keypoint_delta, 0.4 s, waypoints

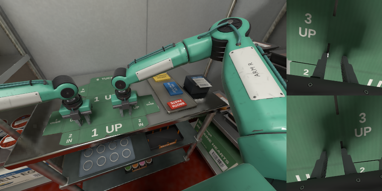R -88 452 392, -1 100 1, 96 1 29, 30. L -278 452 335, 0 100 1, 96 0 27, 29. Base. Head -18 40. Camera 467, 0 65 76, 100 0 0

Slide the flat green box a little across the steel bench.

R505506463505500499497500498 L505506461504500499496500495 B500500500 E504501
